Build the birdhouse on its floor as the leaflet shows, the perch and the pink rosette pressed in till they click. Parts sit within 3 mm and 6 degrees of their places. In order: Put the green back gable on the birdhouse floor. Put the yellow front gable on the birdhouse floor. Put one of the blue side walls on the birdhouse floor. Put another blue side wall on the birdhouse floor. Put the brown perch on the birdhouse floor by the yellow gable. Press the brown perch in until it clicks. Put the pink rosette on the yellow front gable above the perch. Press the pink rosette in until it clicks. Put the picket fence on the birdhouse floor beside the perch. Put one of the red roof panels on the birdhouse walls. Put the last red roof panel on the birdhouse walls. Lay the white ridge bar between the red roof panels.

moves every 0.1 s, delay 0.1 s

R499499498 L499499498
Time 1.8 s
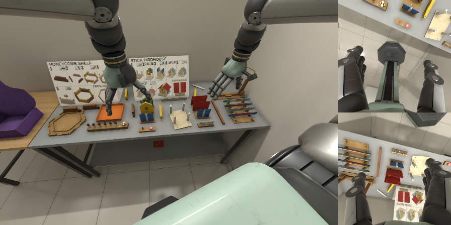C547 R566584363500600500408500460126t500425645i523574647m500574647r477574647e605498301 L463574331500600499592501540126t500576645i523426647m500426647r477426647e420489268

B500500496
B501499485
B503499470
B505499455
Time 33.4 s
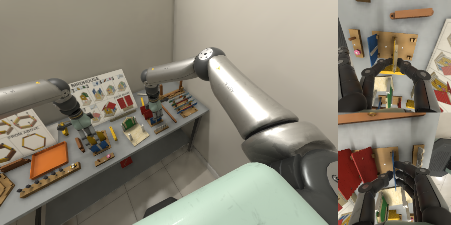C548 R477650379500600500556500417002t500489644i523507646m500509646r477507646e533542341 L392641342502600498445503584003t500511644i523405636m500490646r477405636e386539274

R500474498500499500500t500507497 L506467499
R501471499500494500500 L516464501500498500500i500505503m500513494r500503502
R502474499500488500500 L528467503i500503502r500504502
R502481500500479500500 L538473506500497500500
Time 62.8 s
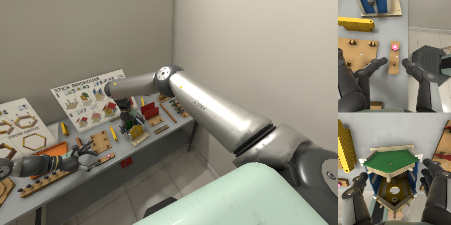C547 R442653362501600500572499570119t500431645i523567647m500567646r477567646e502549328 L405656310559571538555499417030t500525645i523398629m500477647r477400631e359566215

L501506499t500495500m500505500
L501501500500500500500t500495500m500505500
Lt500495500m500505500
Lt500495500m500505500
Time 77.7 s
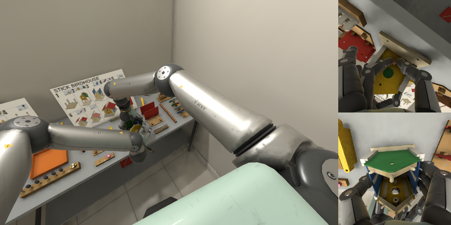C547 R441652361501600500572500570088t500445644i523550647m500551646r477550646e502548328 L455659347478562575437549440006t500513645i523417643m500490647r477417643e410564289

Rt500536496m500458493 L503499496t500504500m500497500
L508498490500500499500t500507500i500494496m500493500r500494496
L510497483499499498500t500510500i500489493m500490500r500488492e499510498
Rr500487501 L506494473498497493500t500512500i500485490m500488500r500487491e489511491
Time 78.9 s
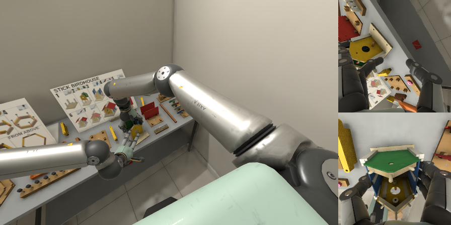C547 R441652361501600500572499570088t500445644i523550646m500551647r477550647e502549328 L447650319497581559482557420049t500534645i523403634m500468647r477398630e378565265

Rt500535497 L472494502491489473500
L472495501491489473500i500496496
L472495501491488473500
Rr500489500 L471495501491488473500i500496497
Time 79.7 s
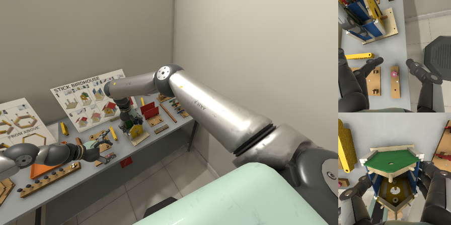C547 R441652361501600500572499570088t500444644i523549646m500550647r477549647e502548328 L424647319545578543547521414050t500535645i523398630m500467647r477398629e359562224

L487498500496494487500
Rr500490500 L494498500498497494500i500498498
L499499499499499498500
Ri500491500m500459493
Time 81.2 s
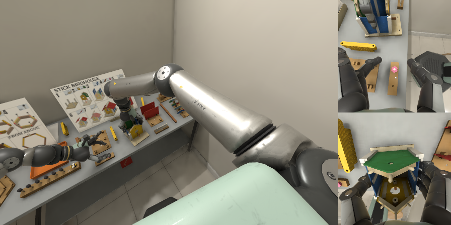C547 R441652361501600500572499570088t500444644i523549646m500550647r477549647e502548328 L418646319557571543558503419062t500540647i523399631m500460649r477398629e359564220

Lt500530498m500471497
hold
Rr500493500 Lt500512497
Lt500506498
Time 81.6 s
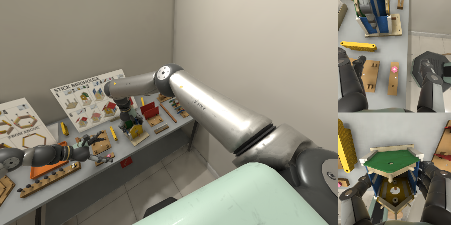C547 R441652361501600500572499570088t500444644i523549646m500550647r477550647e502548328 L418646319557571543558503419126t500571647i523399631m500428647r477398629e359564220

hold
Ri500494500m500461493 Lt500498499i500498498m500503500
L502500500t500494499m500507500e500497505
L502500499499500501500t500491499m500510500
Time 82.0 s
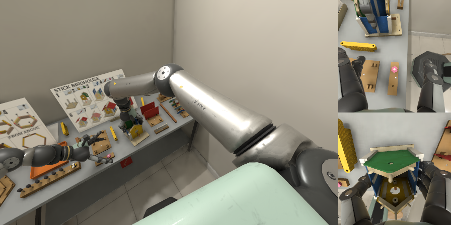C547 R441652361501600500572499570088t500444644i523550646m500550647r477550647e502548328 L418646319557571543558503419126t500573646i523399631m500429647r477398629e359564220

Rt500535497r500493500 L501500499498500502500t500490499m500510499
L501501499498500503500t500491500m500510500
L501502500498500503500t500492500m500510500
Rt500536497 L501502500497501504500t500493500m500511500
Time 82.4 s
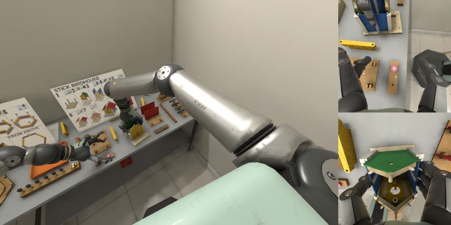C547 R441652361501600500572499570088t500444644i523550646m500550647r477550647e502548328 L418647319555573541558502418103t500562645i523400631m500442647r477398629e359562222

Ri500494501r500494500 L501502500497501504500t500494500m500511500
L501503499497500504500t500493499m500511497
Ri500494501 L500503499496500505500t500493500m500511493
L501503499496501505500t500492500m500512489
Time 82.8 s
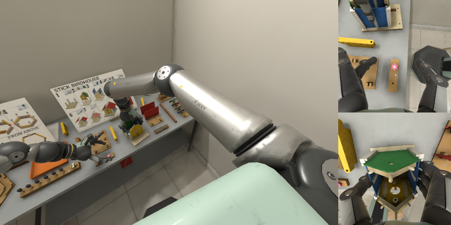C547 R441652361501600500572499570088t500444644i523550647m500550647r477550647e502548328 L417649319550578537557502418081t500555645i523400631m500456645r477398629e359562225

Ri500494500 L501503500497501505500t500491499m500511487
L501503499497500505500t500491496m500510491
L501503499496500504500t500491493m500510495
L501503499496501504500t500491490m500509498
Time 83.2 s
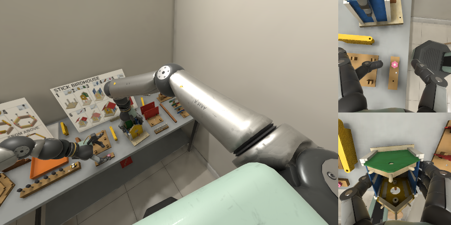C547 R441652361501600500572499570088t500445644i523550647m500551647r477550647e502548328 L417650319545583532556501417057t500545643i523400631m500470632r477398629e360561229

L500503499496501505500t500491487m500506499
L501503499497500505500t500490490
L501502500497500504500t500491494
Ri500495499 L501502499497501503500t500493498
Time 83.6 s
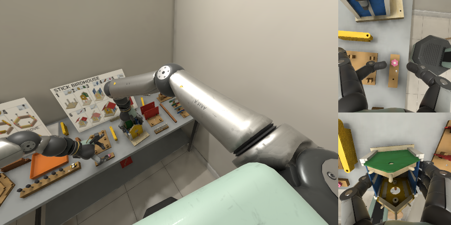C547 R441652361501600500572499570088t500445644i523550647m500551647r477550647e502548328 L417652318540587528556501417038t500532630i523400631m500477631r477398629e361560233

L502501499498501502500t500494500
L501501499499500502500t500500501i500498498m500504499
Rm500461494 L501500500499500502500t500497500i500497497m500501500
hold
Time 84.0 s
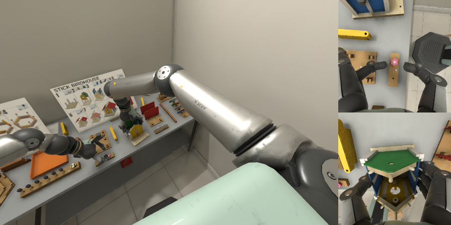C547 R441652361501600500572499570088t500445644i523550646m500551647r477550646e502548328 L416653318537589525555500417031t500527629i523400631m500479630r477398629e362560236

Lt500497500
Lm500499500
Ri500495501 L501499499
hold
Rr500494501 L501502499
Rt500536496 L501508499
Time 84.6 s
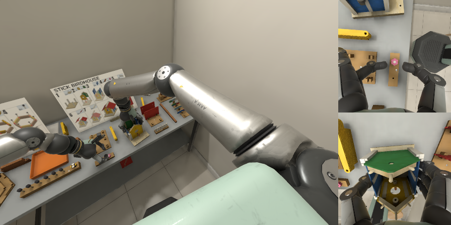C547 R441652361501600500572499570088t500445644i523550647m500551647r477550646e502548328 L416653318537590524555500416029t500525629i523400631m500478630r477398629e362560236

L501513499
Rr500494500 L501516499
Ri500494500 L500516499
L500514499
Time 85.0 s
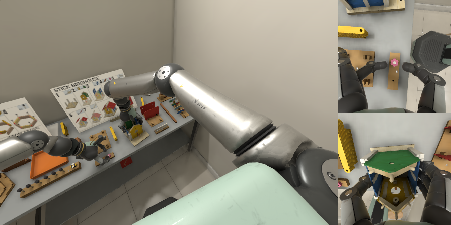C547 R441652361501600500572499570088t500445644i523551647m500551647r477551647e502548328 L416658318537590524555500416029t500524629i523400631m500478630r477398629e363562237

Rm500461493 L501510499
L501506499
L501503499
hold
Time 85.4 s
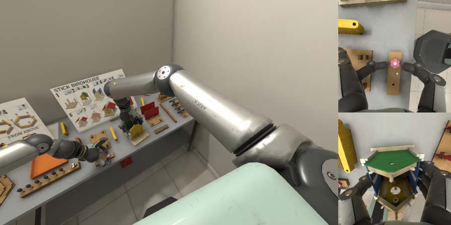C547 R441652361501600500572499570088t500445644i523551647m500551647r477551647e502548328 L416663318537590524555500416029t500524629i523400631m500478630r477398629e363565238

Rm500461494
Rr500493500
hold
Lt500497500i500498498m500503500
Rt500535497 Lt500495500m500505500
hold
Lt500496499i500497497m500505500
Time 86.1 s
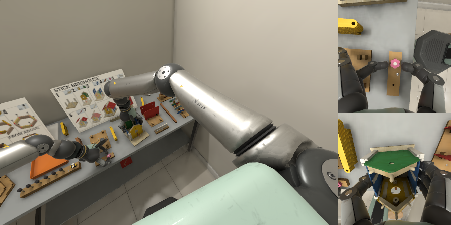C547 R441652361501600500572500570088t500445644i523551647m500551647r477551647e502548328 L416664318537590524555500416023t500522629i523401632m500481630r477398629e363565238

Ri500493500 Lt500497499m500505500
Lt500497499m500505500
Lt500497500m500505500
Lt500497500m500500501
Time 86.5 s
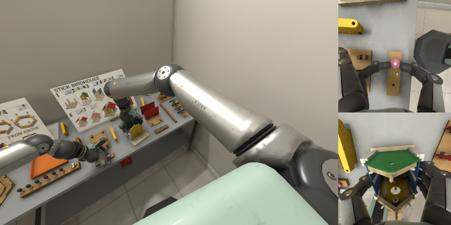C547 R441652361501600500572499570088t500445644i523550647m500551647r477550647e502548328 L416664318537590524555500416015t500518629i523401632m500486631r477398629e363565238

Lt500501500m500501500
Lt500499499i500497498m500504498r500501501
Lt500498498i500501501m500506496r500506505
Li500504503m500506497
Lt500497499i500506505r500506505
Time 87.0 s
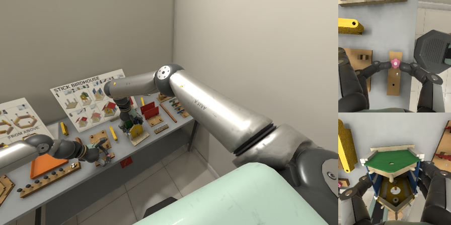C547 R441652361501600500572500570088t500445644i523550647m500551647r477550647e502548328 L416663318537590524555500416013t500518629i523400632m500487630r477399630e363565238

Li500506504r500506505
Lt500498500i500505503m500504499r500507505
L502500499t500498499i500503502m500505498
Li500505503
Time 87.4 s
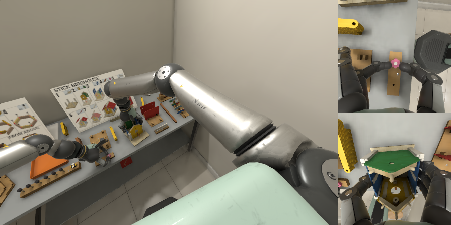C547 R441652361501600500572499570088t500445644i523550647m500551647r477550647e502548328 L416663318537590524555500416013t500518629i523408637m500487631r477405635e363565238

L502499499499500500500t500497498i500506504m500506497r500507504
Rr500492500 L502497499
Rt500534497 L503491498500499499500i500505503r500507504e499494499
L505484496502499497500r500507504
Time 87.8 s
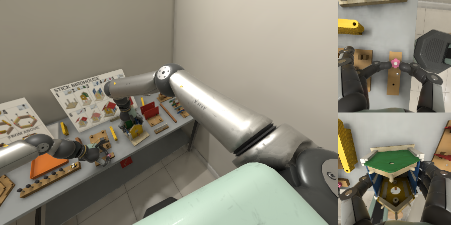C547 R441652361501600500572499570088t500445644i523550647m500551647r477550647e502548328 L416663318536590524555500416013t500518629i523413641m500487631r477409638e363565238

L509477493506501496500
L514473492510503496500t500497499i500501500m500504499r500503502
L522475493513508502500t500498499i500498498r500499500
L532481498515515513500i500495497r500496498
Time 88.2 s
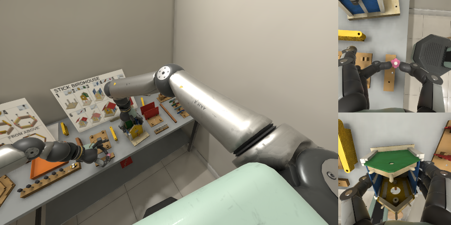C547 R441652361501600500572499570088t500445644i523550647m500551647r477550647e502549328 L420655316541586531554504416013t500518629i523416642m500487631r477415641e361562230

L539487502517519523500
L543490503518521528500i500496498r500497498e510497537
L543491503518523530500
L542491503518523530500
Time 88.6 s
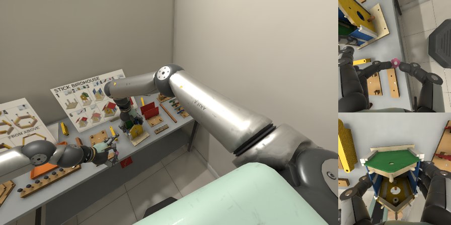C547 R441652361501600500572500570088t500445644i523550647m500551647r477550647e502548328 L434649316526586543524537411013t500518629i523411640m500487631r477412640e362561237

L540493507517521529500
L537495514517519529500i500499499r500499499e539504562
L530498525515515527500e546502561
L524501537513510525500e551506556
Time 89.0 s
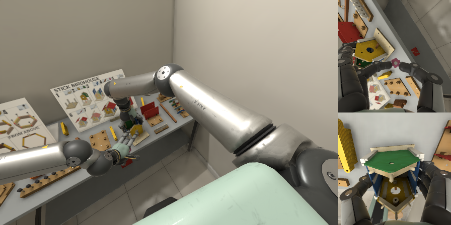C547 R441652361501600500572499570088t500445644i523550647m500551647r477550647e502548328 L451646320506580560475559424013t500518629i523411639m500487631r477411639e374562261

L520503543512507523500e553508547
L517503543511505522500e552510538
L511501535510501519500t500497499m500504498
L505500521508497514500i500501501m500504497r500501501
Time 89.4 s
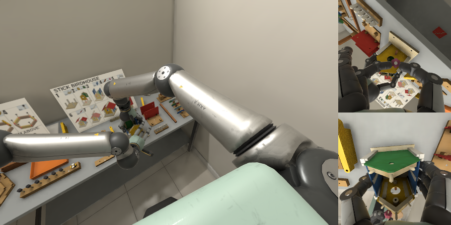C547 R441652361501600500572499570088t500445644i523550647m500551647r477550647e502548328 L459646337489566574445558440013t500518629i523410638m500487631r477410638e396565281

L502500511506495510500t500496498i500503502m500506497r500503502e522546498
L500500508506494508500i500505503r500504503e510566477
L495500507507491510500i500505503r500505503e510578464
Ri500492500 L488501505508487512500i500505503r500505503e516563467
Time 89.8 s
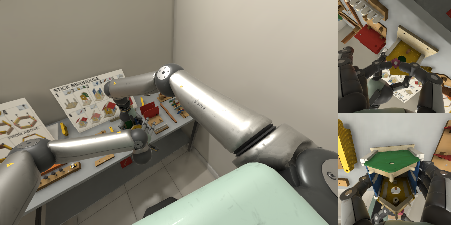C547 R441652361501600500572500570088t500445644i523550647m500551647r477550647e501548328 L461646345476556579438554443013t500518629i523412640m500487631r477412640e406585281

L489500502507487511500e515533483
L493499502506490509500e509509497
Rt500534498 L496499501505494506500e505499503
Li500499499m500505497r500499500
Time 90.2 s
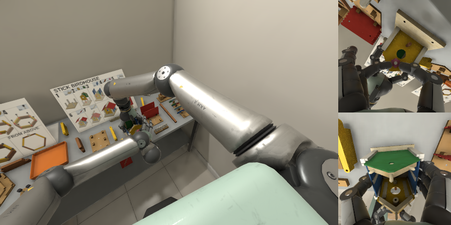C547 R441652361501600500572500570088t500445644i523550647m500551647r477550646e502548328 L457646348455543578440550438013t500518629i523417643m500487631r477416642e412604271

Lt500497499i500496498m500504498r500497498
L499499499i500495497r500495497
Li500495497r500495497
Rt500534497 Li500496498
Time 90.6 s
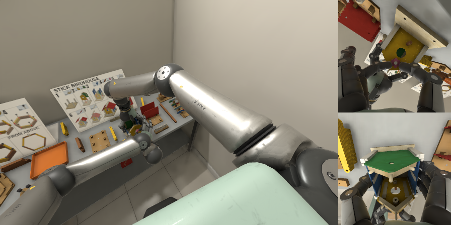C547 R441652361501600500572499570088t500445645i523550647m500551647r477550646e502548328 L456645348452540578440550438013t500518629i523414641m500487631r477414641e413603272

hold
L500499499
Rm500462494
L500499499i500498499r500499499
hold
Rt500535497 Lt500497498i500497498
Li500496497
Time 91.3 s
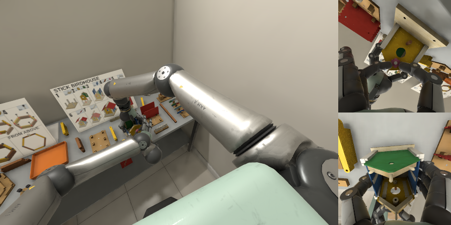C547 R441652361501600500572499570088t500445645i523550647m500551647r477550646e502548328 L456646348452540578440550438013t500518629i523408638m500487631r477410639e412603272

L499499500
L498498502501500499500e496491505
L497497502501500498500e493488506
L498497502e493489505
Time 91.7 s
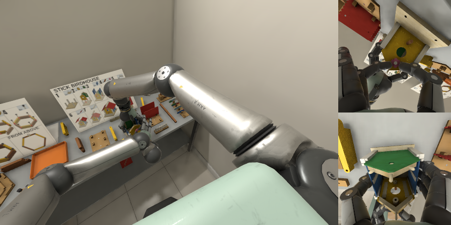C547 R441652361501600500572499570088t500445645i523550647m500551647r477550646e502548328 L455645349453540579441552438013t500518629i523404635m500487631r477410638e411602272

Rr500492501 L499498501500500499500
hold
hold
Rt500535496 L500498500
Rr500492500 L499499501
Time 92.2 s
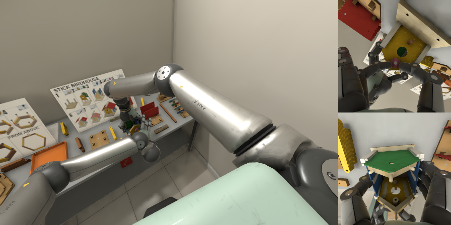C547 R441652361501600500572499570088t500445645i523550647m500551647r477550647e502548328 L454645349453541579441552438013t500518629i523404635m500487631r477410638e410600273

Rt500536496 L498499502
L497499502
L497499502
L498499502
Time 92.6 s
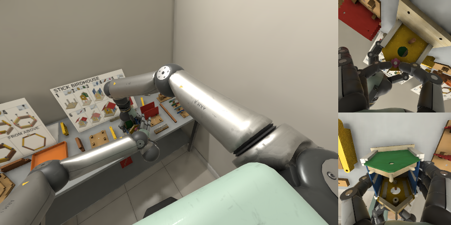C547 R441652361501600500572499570088t500445645i523550647m500551647r477550647e502548328 L453645350453540579441552438013t500518629i523404635m500487631r477410638e409598274

hold
L500499500
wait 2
Lt500499499m500502499
Lt500500501m500500501
Lt500501500m500499500
